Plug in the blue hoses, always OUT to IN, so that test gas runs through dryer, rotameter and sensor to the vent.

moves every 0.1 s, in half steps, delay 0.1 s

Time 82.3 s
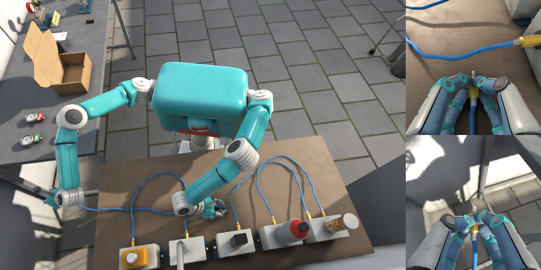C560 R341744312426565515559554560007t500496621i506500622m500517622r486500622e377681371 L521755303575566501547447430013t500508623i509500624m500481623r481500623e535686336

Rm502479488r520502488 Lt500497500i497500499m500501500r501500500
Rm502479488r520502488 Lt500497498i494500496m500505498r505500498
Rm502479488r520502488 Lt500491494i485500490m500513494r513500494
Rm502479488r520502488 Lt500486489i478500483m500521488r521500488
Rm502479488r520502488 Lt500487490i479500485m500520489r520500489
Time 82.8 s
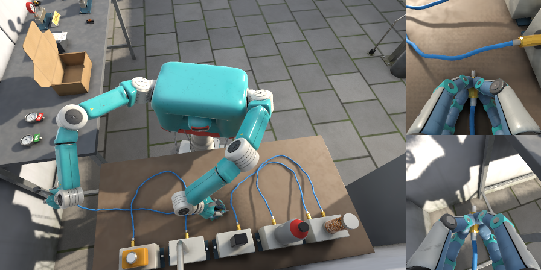C560 R341744312426565515559554560007t500496621i506500622m500517622r486500622e377681371 L521756303575566501548447430009t500506623i506500623m500483622r483500622e535686336

R502496504m502479488r520502488 L501494502t500488492i480500486r518500490
R506492513m502479488r520502488 L497486503t500488492r518500490
R509484525m502479488r520502488 L494474507i480500486r519500490
R517474543m502479488r520502488 L491456515i479500485r519500489
R527466560499498498500m502479488r520502488 L490442522498504501500t500487492m500519489r520500489
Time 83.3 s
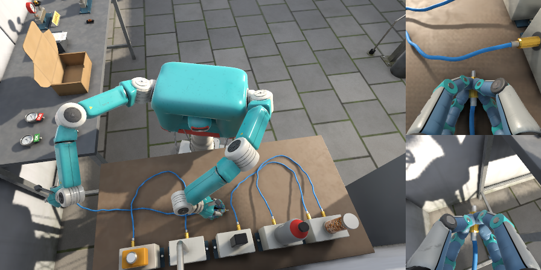C560 R343742316426565515559554560007t500496621i506500622m500517622r486500622e375677375 L520752303575566501547447430007t500505622i505500622m500484622r484500622e535683337

R537460575499486498500m502479488r520502488 L490440533498524501500m500520489
R547456587500474500500m502479488r520502488 L492444543499544498500t500487491i478500484r521500488
R554454592500466500500m502479488r520502488 L495448548499554498500t500486491m500521488
R558456592500464500500m502479488r520502488 L498450549500556500500
R560458592502466499500m502479488r520502488 L498452551501556502500
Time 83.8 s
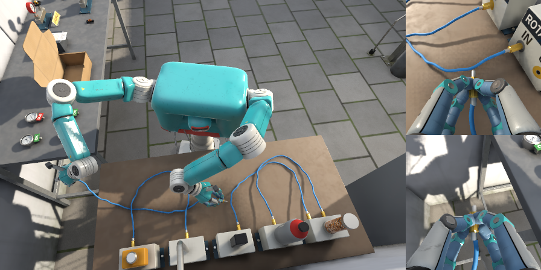C560 R354732337424565499546554570007t500496621i506500622m500517622r486500622e364668399 L518738312572565476522446419007t500505622i505500622m500485622r484500622e541664343

R560458587502466499500m503479488r520503488 L498454549500554500500
R564464566500464500500m503479488r520503488 L500460539500552500500
R568476536500460500500m503479488r520503488e495496537 L500470524500546500500
R578490490500456500500m503479488r520503488 L503486501499536498500
R586502451500454500500m503479488r520503488 L503498486499528498500
